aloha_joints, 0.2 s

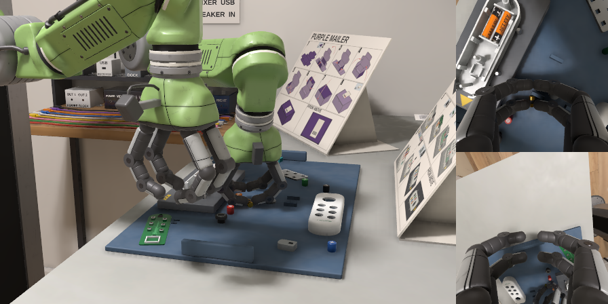R joints 16 -23 81 54 120 148 -59, 460 -307 109, 0 0 -100, -96 29 0, 16, tips 18 -16 131, 18 16 131, -18 16 131, -18 -16 130. L joints -35 19 38 37 114 143 2, 476 -30 16, -14 29 -95, 90 43 0, 0, tips 18 8 130, 18 -5 130, -18 -10 132, -18 11 131. Torso joints 702. Base. Camera 692 -898 331, -27 93 -25, 96 28 -1
[-0.610, 0.340, 0.658, 0.646, 1.990, 2.496, 0.040, 0.00, 0.018, 0.008, 0.130, 0.018, -0.005, 0.130, -0.018, -0.010, 0.132, -0.018, 0.011, 0.131, 0.278, -0.393, 1.422, 0.939, 2.087, 2.585, -1.036, 0.13, 0.018, -0.016, 0.131, 0.018, 0.016, 0.131, -0.018, 0.016, 0.131, -0.018, -0.016, 0.130, 0.702, 0.000, 0.000, 0.000]

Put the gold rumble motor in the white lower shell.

[-0.610, 0.326, 0.704, 0.631, 1.960, 2.534, 0.009, 0.00, 0.018, 0.007, 0.130, 0.018, -0.003, 0.129, -0.018, -0.005, 0.129, -0.018, 0.006, 0.129, 0.278, -0.394, 1.422, 0.940, 2.087, 2.585, -1.036, 0.13, 0.018, -0.016, 0.131, 0.018, 0.016, 0.130, -0.018, 0.016, 0.130, -0.018, -0.016, 0.130, 0.702, 0.000, 0.000, 0.000]
